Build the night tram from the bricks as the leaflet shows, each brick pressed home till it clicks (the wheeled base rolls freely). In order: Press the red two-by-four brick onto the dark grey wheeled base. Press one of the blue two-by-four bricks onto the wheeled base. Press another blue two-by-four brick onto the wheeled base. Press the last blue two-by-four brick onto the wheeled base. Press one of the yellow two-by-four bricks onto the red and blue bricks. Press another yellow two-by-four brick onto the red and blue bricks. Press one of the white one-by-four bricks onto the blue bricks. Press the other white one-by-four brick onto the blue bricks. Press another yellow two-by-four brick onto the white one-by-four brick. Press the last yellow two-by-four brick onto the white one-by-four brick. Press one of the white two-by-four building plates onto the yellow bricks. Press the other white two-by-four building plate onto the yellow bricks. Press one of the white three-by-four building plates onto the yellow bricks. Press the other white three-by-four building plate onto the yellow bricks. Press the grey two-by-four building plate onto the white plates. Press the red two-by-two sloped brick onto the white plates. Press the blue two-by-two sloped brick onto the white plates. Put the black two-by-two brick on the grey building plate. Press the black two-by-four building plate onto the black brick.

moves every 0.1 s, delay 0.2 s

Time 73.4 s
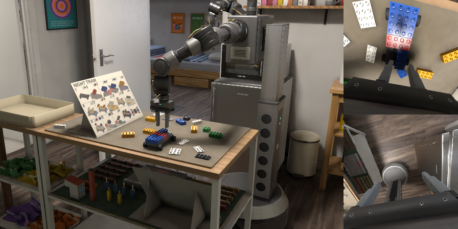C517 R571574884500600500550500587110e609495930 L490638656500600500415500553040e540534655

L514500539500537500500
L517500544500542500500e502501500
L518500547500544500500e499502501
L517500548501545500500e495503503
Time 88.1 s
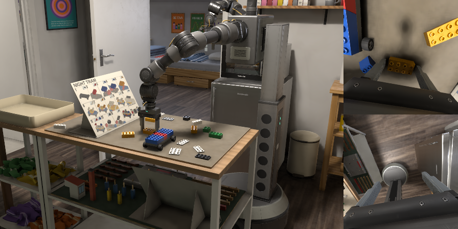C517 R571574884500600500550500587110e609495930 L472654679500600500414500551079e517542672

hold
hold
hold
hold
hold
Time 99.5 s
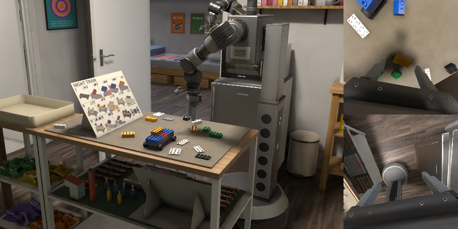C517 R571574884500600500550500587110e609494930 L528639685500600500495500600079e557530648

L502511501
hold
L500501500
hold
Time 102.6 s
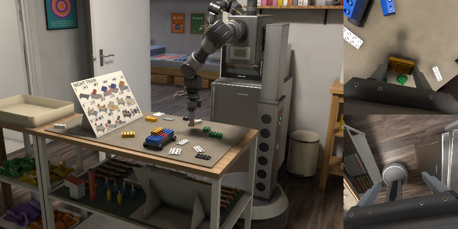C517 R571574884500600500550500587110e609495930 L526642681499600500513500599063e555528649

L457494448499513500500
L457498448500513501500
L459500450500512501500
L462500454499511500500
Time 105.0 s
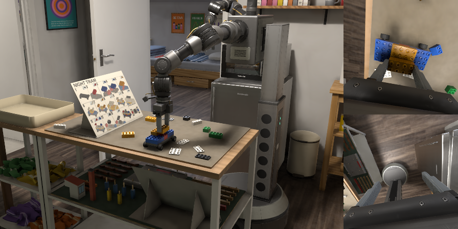C517 R571574884500600500550500587110e609495930 L490638640500600500547500588063e539532656

L500505501
L500504500
L500505500
L500508500
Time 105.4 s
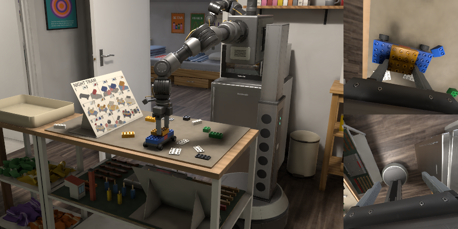C517 R571574884500600500550500587110e609495930 L490641640500600500547500588063e537533656

L500511500
L499513499500500500500
L499513499
hold
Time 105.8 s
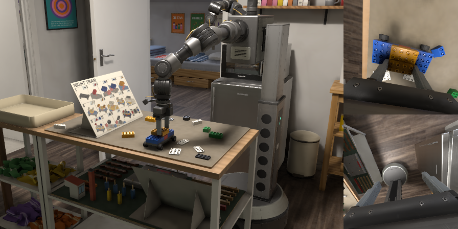C517 R571574885500600500550500587110e609495930 L490641640500600500547500588063e537534657

L500505500
L500500500
hold
L500499500
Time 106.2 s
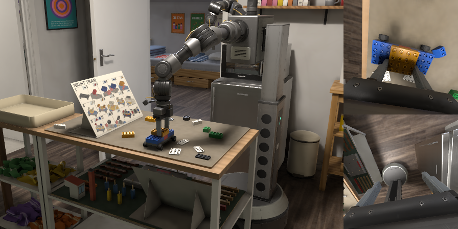C517 R571574884500600500550500587110e609495930 L490642640499600500547501588063e537534657

hold
hold
hold
hold
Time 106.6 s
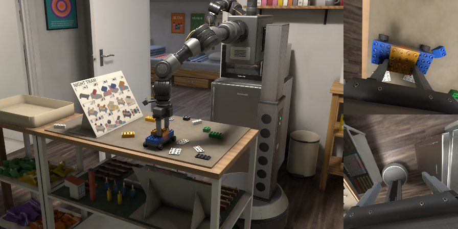C517 R571574884500600500550500587110e609495930 L490642640500600500547500588063e537534656

hold
hold
L500500500500500500510
L500500500500500500509
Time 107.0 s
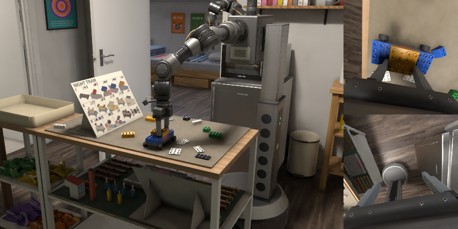C517 R571574884500600500550500587110e609495930 L490642640500600500547500588063e537533656

hold
hold
L500497500
L500493500
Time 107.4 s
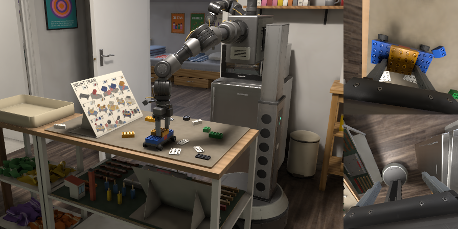C517 R571574884500600500550500587110e609495930 L490642640500600500547500588072e537534657

L500485500
L500476500
L501476500
L501485500e506498497
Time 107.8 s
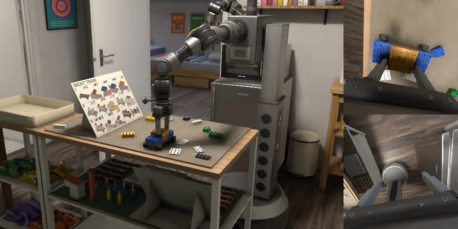C517 R570574884500600500550500587110e609495930 L490638640500600500547500588072e539531655

Le503503499
hold
hold
B499500500
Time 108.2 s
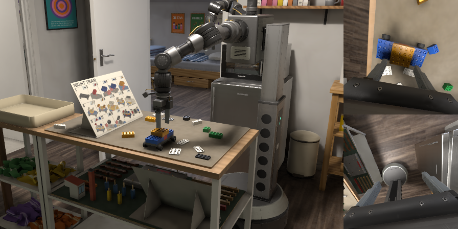C517 R571574884500600500550500587110e609494930 L490632640499600500547500588072e541531654

B491500500
B476500500
B461500500
B451500500
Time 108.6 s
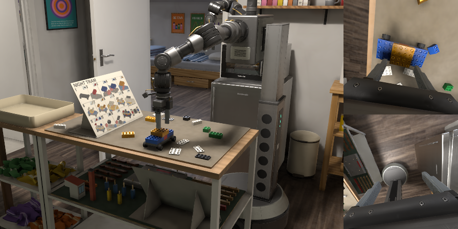C517 R571574884500600500550500587110e610495929 L491633639500600500547500588072e542531654

B449500501
B455500501
B467500500
B483500500
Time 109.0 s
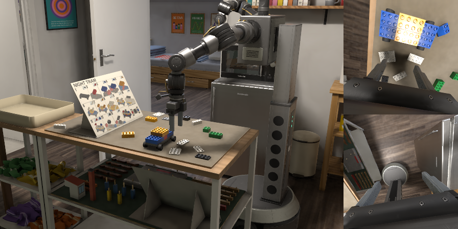C517 R589573873500600500550500587110e627495920 L508632629500600500547500588072e559531644

hold
hold
hold
hold
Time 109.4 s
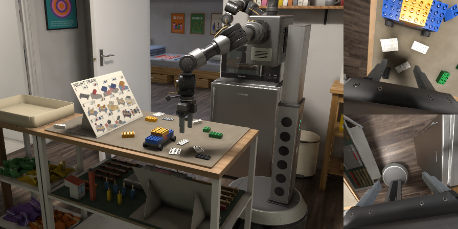C517 R596574869500600500550500587110e634495915 L516633625500600500547500588072e567531640

hold
hold
hold
hold
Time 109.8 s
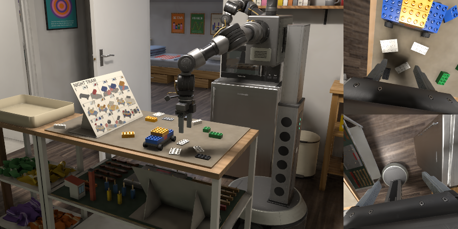C517 R596574869500600500550500587110e634495915 L516633625500600500547500588072e567531639

hold
hold
L502499504500501500507
L502500510
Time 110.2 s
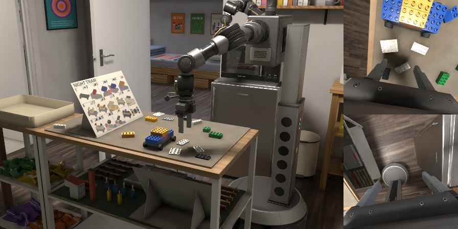C517 R595574869500600500550500587110e634495915 L515633625500600500547500588072e567531640

L503500519500502500500
L505500528500504500500
L508499539500506500500
L511500548500506500500
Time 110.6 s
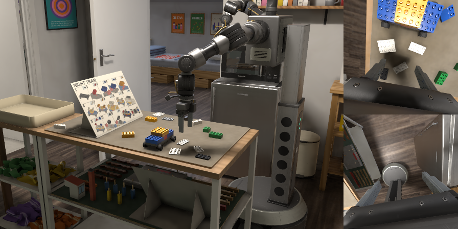C517 R596574869500600500550500587110e634495915 L516633630500600500549500587079e569530639

L512500556500507500500
L513500562501508500500
L513500563501509500500
L513500563501509500500
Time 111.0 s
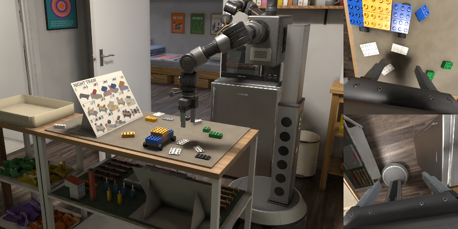C517 R596574869500600500550500587110e634495915 L520633647500600499556501583079e571529638

L513500564500509499500
L513500563500508499500
L513500564500508499500
L513501563501508500500
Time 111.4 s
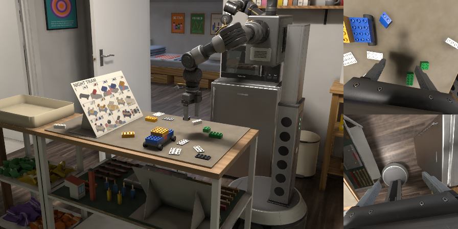C517 R596574869500600500550500587110e634495915 L526633672499600500566501575079e566530640

L513504561501508500500
L512509557500508500500e459518531
L510518550500507499500
L507524540500505500500
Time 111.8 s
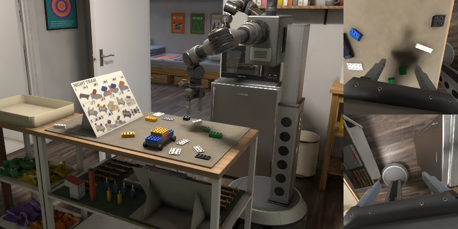C517 R596574869500600500550500587110e634495915 L531633697499600500574500568079e553537648

L507528529500504499500
L505525519
L502519510
L501512504501501501500
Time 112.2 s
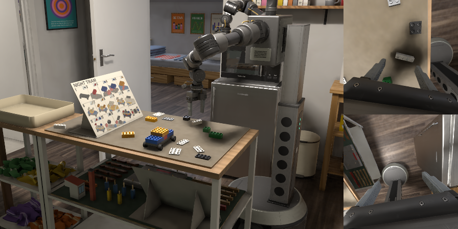C517 R596574869500600500550500587110e634495915 L535642714500600500579500561079e540545661

L500506501
L501502500500500500500
hold
L500499500
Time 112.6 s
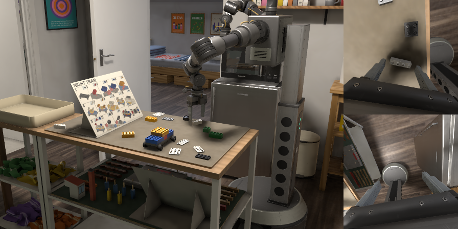C517 R596574869500600500550500587110e634495915 L536648717500600500580500560079e538548664

hold
hold
hold
L500503500
L500506500500501500500
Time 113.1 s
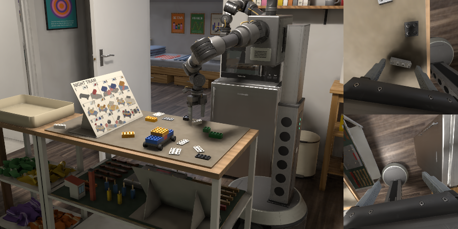C517 R596574869500600500550500587110e634495915 L536648717500600500580500560079e538548664

L500511500
L500513500
L500513500
L500509500
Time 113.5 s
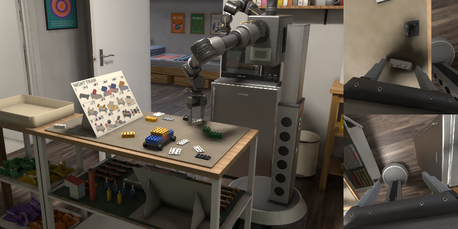C517 R596574869500600500550500587110e634495915 L536651717500600500580500560079e537549664

L500505500
L500502500
hold
L500500500500500500474
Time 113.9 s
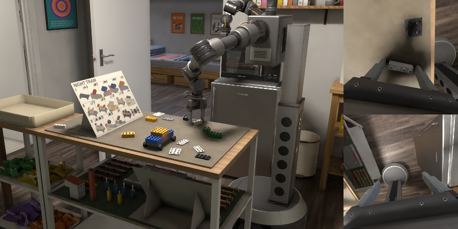C517 R596574869500600500550500587110e634495915 L536654717500600500580500560079e537551665

hold
hold
hold
hold
hold
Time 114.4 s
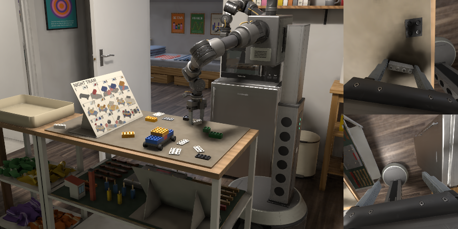C517 R596574869500600500550500587110e634495915 L536654717500600500580500560063e537551665

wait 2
L501494500
L501487500
L500475500
L500465499
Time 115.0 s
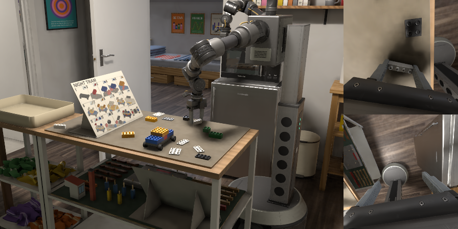C517 R596574869500600500550500587110e634495915 L536653717500600500580500560063e537551665

L500456500500500500500
L500454500
L500468500
hold
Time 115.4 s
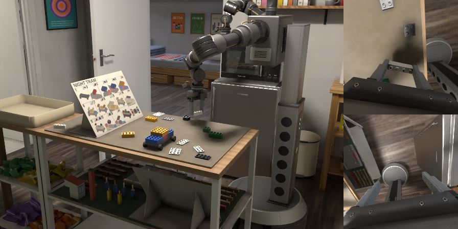C517 R596574869500600500550500587110e634495915 L536638717500600501580500560063e539545662

hold
hold
hold
B501500500
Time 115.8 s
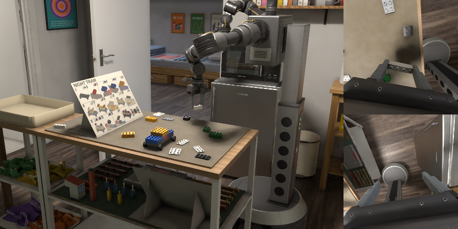C517 R596574869500600500550500587110e634495915 L536633717500600500580500560063e539542661

B509500500
B524500499
B539500498
B549500498
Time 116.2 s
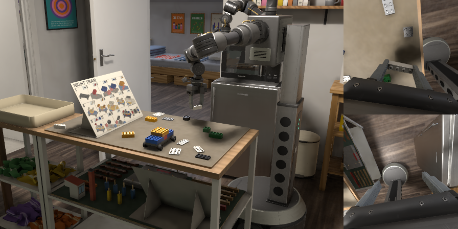C517 R595573870500600500550500587110e633495916 L534632718500600500580500560063e538542662

B551500498
B545500497
B533500498
B517500499
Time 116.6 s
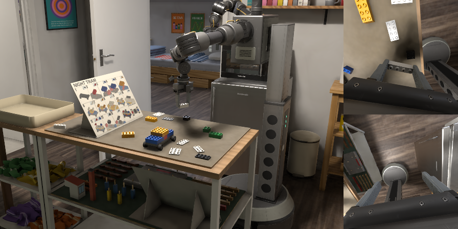C517 R575574882501600500550500586110e617495926 L515633730501600500580500559063e521542672

hold
hold
hold
hold
